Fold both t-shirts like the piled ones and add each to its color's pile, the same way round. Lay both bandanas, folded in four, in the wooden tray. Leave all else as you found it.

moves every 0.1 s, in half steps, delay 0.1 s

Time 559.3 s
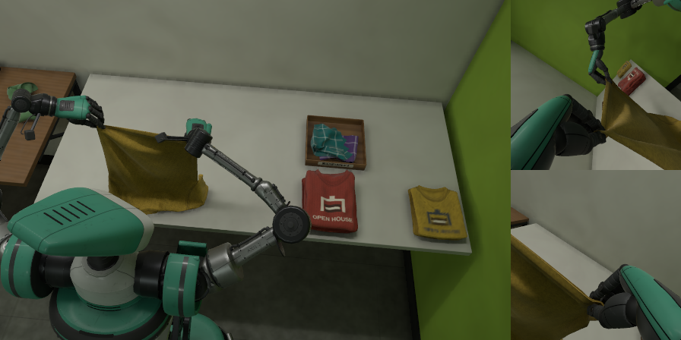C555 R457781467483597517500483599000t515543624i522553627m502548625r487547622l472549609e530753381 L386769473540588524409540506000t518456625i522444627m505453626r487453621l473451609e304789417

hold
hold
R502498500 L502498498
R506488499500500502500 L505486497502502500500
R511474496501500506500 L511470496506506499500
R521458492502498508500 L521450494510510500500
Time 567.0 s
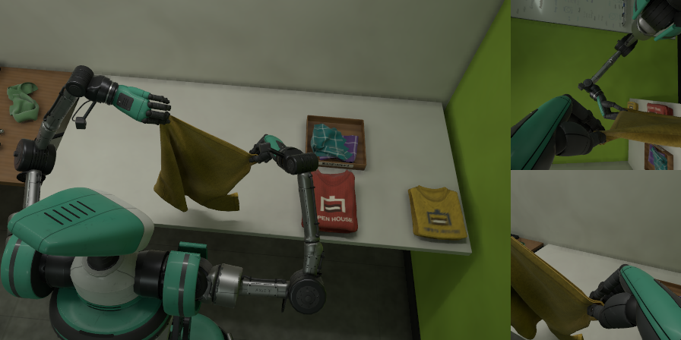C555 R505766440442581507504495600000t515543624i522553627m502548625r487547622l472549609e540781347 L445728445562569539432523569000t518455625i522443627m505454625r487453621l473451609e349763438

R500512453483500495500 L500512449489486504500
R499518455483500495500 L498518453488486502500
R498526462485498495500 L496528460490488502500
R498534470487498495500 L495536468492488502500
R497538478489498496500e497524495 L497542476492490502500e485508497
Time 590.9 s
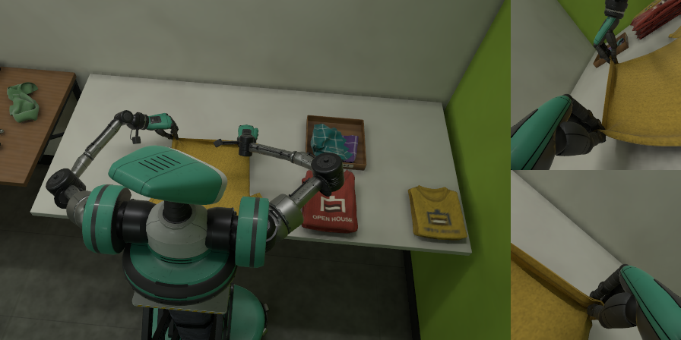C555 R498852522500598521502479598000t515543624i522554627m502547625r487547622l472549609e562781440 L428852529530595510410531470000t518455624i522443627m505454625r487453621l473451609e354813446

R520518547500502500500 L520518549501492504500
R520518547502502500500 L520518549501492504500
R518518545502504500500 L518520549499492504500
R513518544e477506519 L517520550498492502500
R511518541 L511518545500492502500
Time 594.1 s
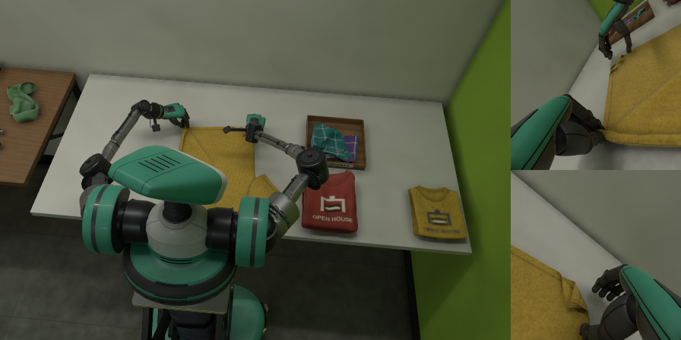C555 R506862544502598521505479598050t515514625i521579625m504579625r488580622l472582609e552786448 L435861552523597511412526459000t518454624i522443627m505454625r487453621l473451609e377813460

hold
R500500502
hold
hold
hold
R501480506498500500500
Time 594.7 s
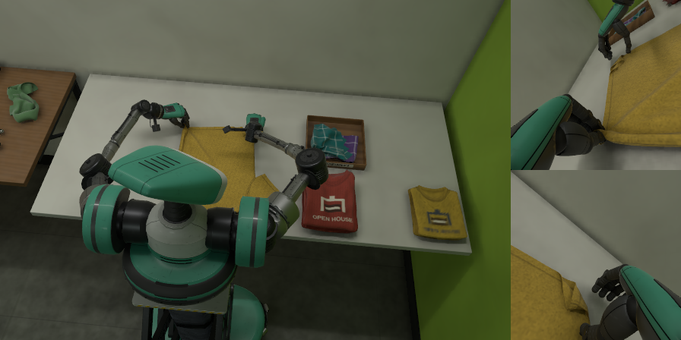C555 R506862545502598521505479598050t515514625i521579625m504579625r488580622l472582609e552787449 L435861552523597511412526459000t518454624i522443627m505454625r487453621l473451609e377813460

R498460511496500501500
R483438508492502502500e491460508
R469430496490504502500e486456511
R448438476492506500500e486462509
R434456459492508500500e484474510
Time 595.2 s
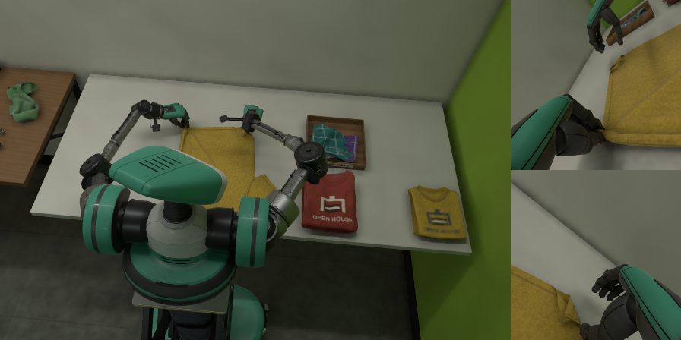C555 R502850545501599516508484598050t515514625i521579625m504579625r488580622l472582609e551780450 L435861552523597511412526459000t518454624i522443627m505454625r487453621l473451609e377813460

R425474444494510499500e482482510
R427480442496512501500e478486513
R424484440496512501500e474488514
R424488440496512501500e467490517
R424488440496510501500e463490518
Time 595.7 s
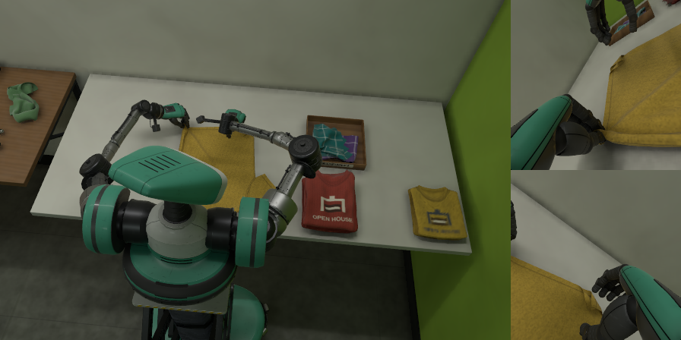C555 R483844531502599512517488598050t515514625i521579625m504579625r488580622l472582609e546775453 L435861552523597511412526459000t518454624i522443627m505454625r487453621l473451609e377813460

R424492440496510501500
R424496440494512499500
R424498440496512499500
R422500441496510501500
R422502441496510501500e439502519
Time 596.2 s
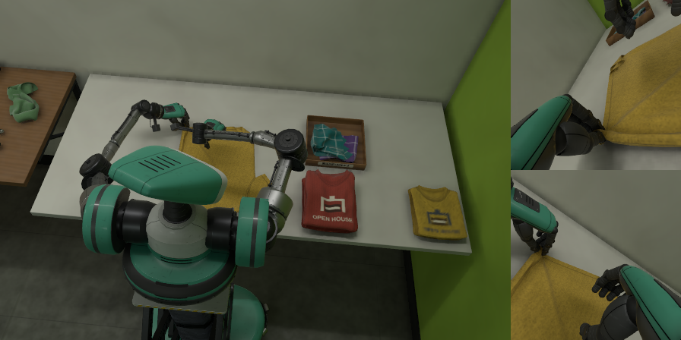C555 R464842516503600509527491596050t515514625i521579625m504579625r488580622l472582609e535774458 L435861552523597511412526459000t518454624i522443627m505454625r487453621l473451609e377813460

R424504440494510501500e434498516
R425508442494510501500
R425510442496510501500
R424516440496510501500
R425514442496510503500
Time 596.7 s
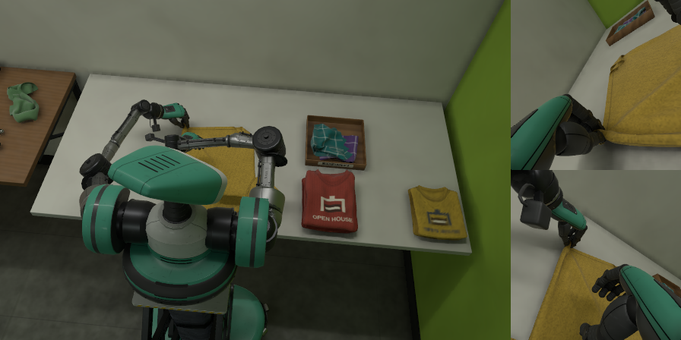C555 R445844501502600505536494593050t515514625i521579625m504579625r488580622l472582609e518776461 L435861552523597511412526459000t518454624i522443627m505454625r487453621l473451609e377813460

R425518444496510503500e427546501
R427522444496510501500e432574496
R429526443496508501500e432586488
R438530450496508501500e439566484
R449532460498506502500e447552482
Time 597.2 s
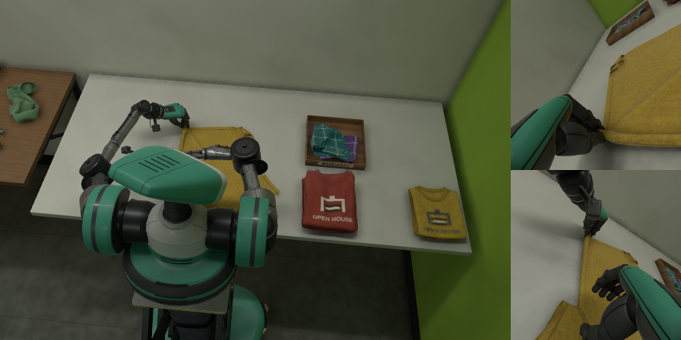C555 R426849487501600502543498590050t515514625i521579625m504579625r488580622l472582609e500790461 L435861552523597511412526459000t518454624i522443627m505454625r487453621l473451609e377813460

R466532472498504502500e464546483
R478526482e477534486
R490516492
hold
hold
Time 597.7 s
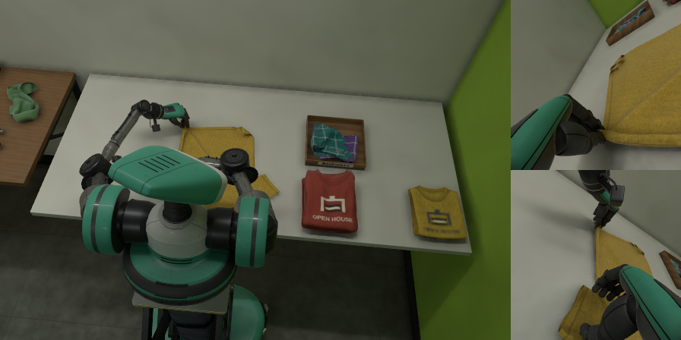C555 R419855482500600501546499589050t515514625i521579625m504579625r488580622l472582609e492799457 L435861552523597511412526459000t518454624i522443627m505454625r487453621l473451609e377813460

hold
R500502500
R500506500
R500512498
R500516498e499520494
R500518498e498526492
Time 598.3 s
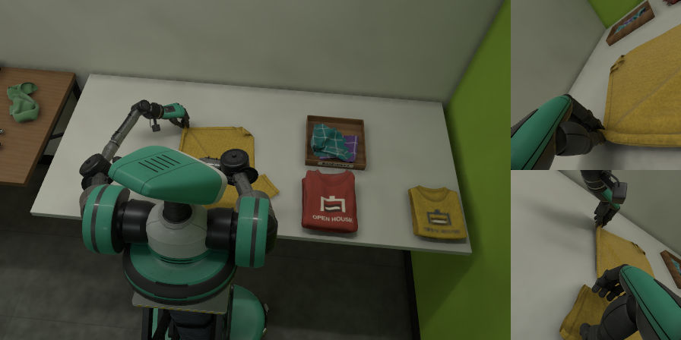C555 R419857482500600501546499589050t515514625i521579625m504579625r488580622l472582609e492800457 L435861552523597511412526459000t518454624i522443627m505454625r487453621l473451609e377813460

R502516500e500526492
R502516500e501522494
R500516500e498522492
R500518500e498522492
R500516498e498520492
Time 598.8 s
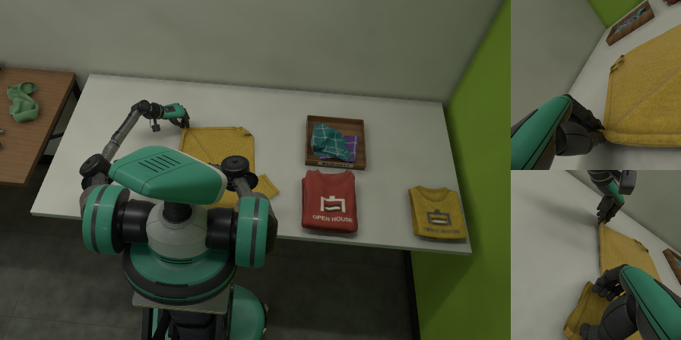C555 R419862482500600501546499589050t515514625i521579625m504579625r488580622l472582609e492806455 L435861552523597511412526459000t518454624i522443627m505454625r487453621l473451609e377813460

R502516498
R500512498
R500510500
R500506500
hold
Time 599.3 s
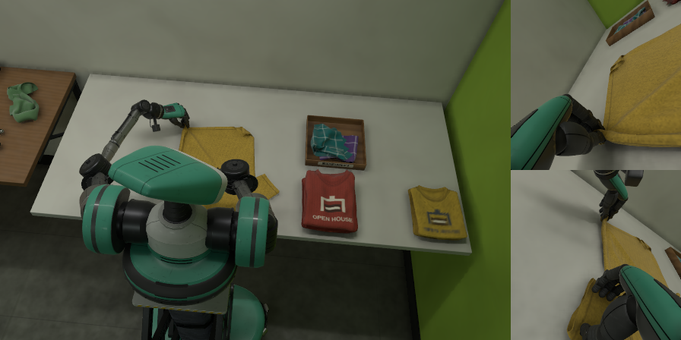C555 R419865482500600501546499589050t514514624i521579625m504579625r488580622l472582609e492809454 L435861552523597511412526459000t518454624i522443627m505454625r487453621l473451609e377813460

hold
R500504500t501503500i500498500m500498500r500497500l500498500
Rt500505500i500495500m500495500r500495500l500496500
Rr500495500l500496500
Ri500496500m500495500r500495500l500496500
Rt501505500i500496500m500495500r500495500l500495500
Ri500496500r500495500
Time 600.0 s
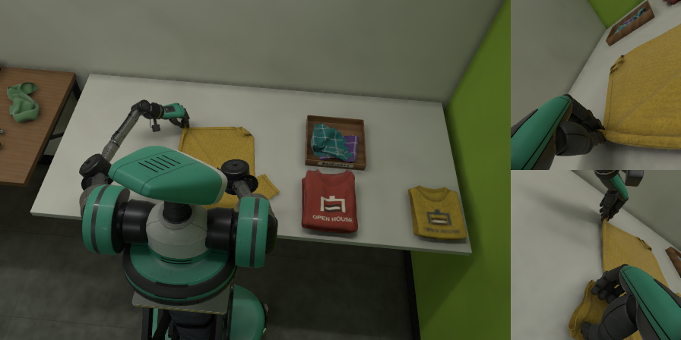C555 R419865482500600501545500589043t514517624i521575625m504574625r488574622l472577609e492809454 L435861552523597511412526459000t518454624i522443627m505454625r487453621l473451609e377813460

Rt501505500i500496500m500495500r500495500l500495500
Rt500505500i500496500m500495500r500495500l500495500
Rt500505500i500496500m500495500r500495500l500495500
Rt500506500i500496500m500495500r500495500l500495500
Rt500506500i500496500m500495500r500495500l500494500
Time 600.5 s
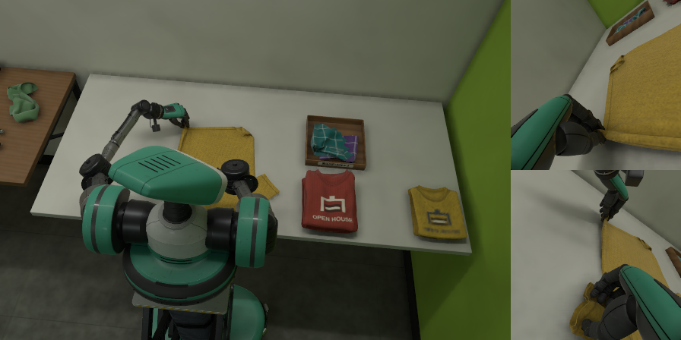C555 R419865482500600501545500589032t515521625i521568625m504567625r488566622l472569609e492809454 L435861552523597511412526459000t518454624i522443627m505454625r487453621l473451609e377813460

Rt501506500i500496500m500495500r500495500l500494500
Rt501506500i500496500m500495500r500495500l500494500
Rt501507500i500496500m500495500r500495500l501494500
Rt500507499i500496500m500495500r500495500l501494500
Rt500507500i500496500m500495500r500495500l500494500
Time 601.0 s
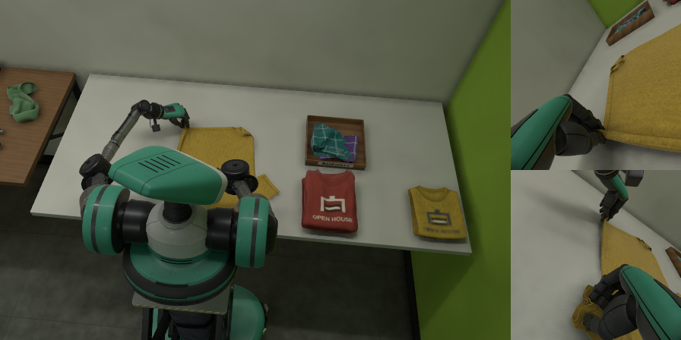C555 R419865482500600501546500589019t515528625i521563625m504560625r488558622l472560609e492809454 L435861552523597511412526459000t518454624i522443627m505454625r487453621l473451609e377813460

Rt500506500i500496500m500494500r500495500l500494500
Rt500505500i500495500m500494500r500494500l500494500
Rt500506499i500495500m500494499r500494500l500495500
Rt500506499i500495500m500494499r500495500
Rt500506500i500495500m500494500
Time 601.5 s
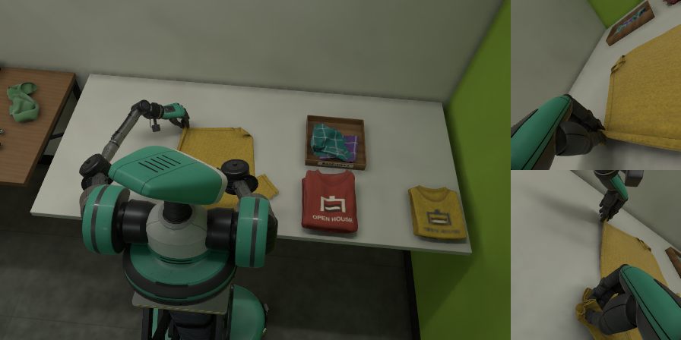C555 R419865482500600501546499589004t515536625i521556625m504553626r487550622l472551610e492809454 L435861552523597511412526459000t518454624i522443627m505454625r487453621l473451609e377813460

Rt500501500i500494500m500497500
Ri500493499m500499499
Rt501511497i500494498m501495498
Rt503527490i499487494m501491496
Rt505540480i498481490m501487493
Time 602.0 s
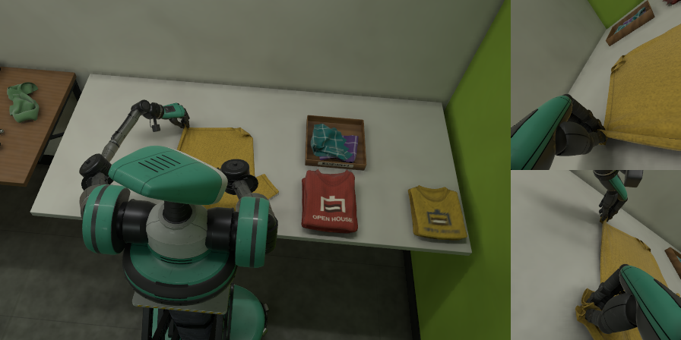C555 R419864482500600501546499589001t515535625i521551626m504551626r487547622l472549610e492809454 L435861552523597511412526459000t518454624i522443627m505454625r487453621l473451609e377813460

Rt506545475i498479488m502486492
hold
R500506498t505543476i498477488
hold
Ri498475488
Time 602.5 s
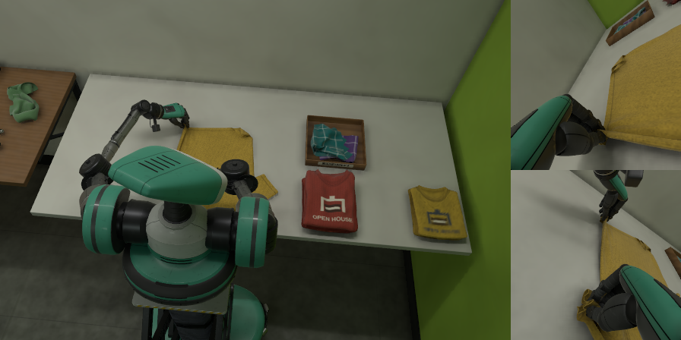C555 R419865482500600501546499589000t515540624i521554626m502549626r488547622l472549610e492809454 L435861552523597511412526459000t518454624i522443627m505454625r487453621l473451609e377813460

hold
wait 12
R504496499499500504500 L502494502499500504500
R508486498500498510500 L504488501500498512500
R515472501500498518500 L510482500500496520500e491474508
R520462500501496524500 L512480498499494525500
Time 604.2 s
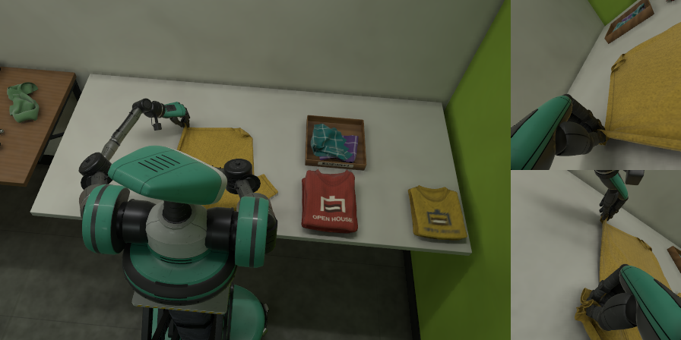C555 R420863482495600501545501589000t516541624i522554626m502549625r488547622l472549610e494809455 L435860552518598511411521459000t518454624i522443627m505454625r487453621l473451609e377812461

R526462499503494526500 L514478497499494527500
R529468500503494526500 L516482497498494529500
R533470501503494526500 L518484498498492529500
R539472500503492526500 L520484500499492527500
R543476499505492525500e590502489 L520488500499490527500
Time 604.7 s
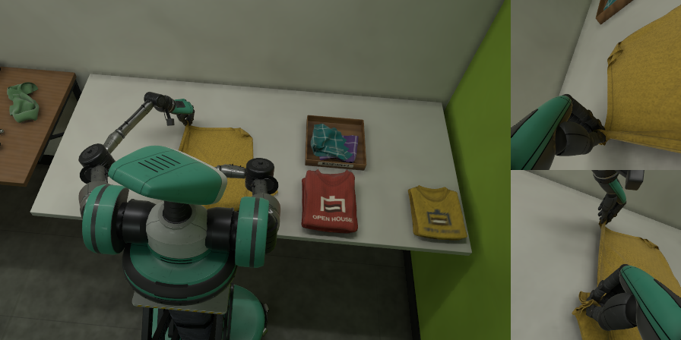C555 R426854482473596503539508592000t516541624i522554626m502549625r488547622l472549610e512810456 L438856551493599510412499453000t518454624i522443627m505454625r487453621l473451609e378805464

R545482501505492525500e590500483 L520490500499490527500
R545490501505492525500e589502477 L520494500499490527500
R547498500507492523500 L522498499500490529500
R547502500506492521500 L524502499502490528500
R549502500506492519500 L525500501502492528500
